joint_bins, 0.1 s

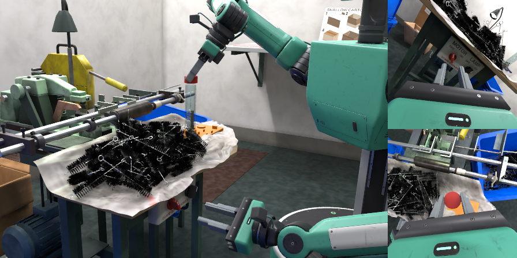R joints 134 35 -114 117 -91 85 -78, 561 -177 861, 51 -25 -82, -44 -90 0, 39. L joints 55 57 -83 98 -133 -21 -130, 657 185 598, 62 -78 1, -67 -53 51, 30. Torso joints 306. Base. Camera 993 926 1030, -36 -89 -27, -93 37 2

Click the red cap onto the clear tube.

126 128 127 129 126 127 130 61 128 128 128 128 128 128 128 70 128 128 128 128
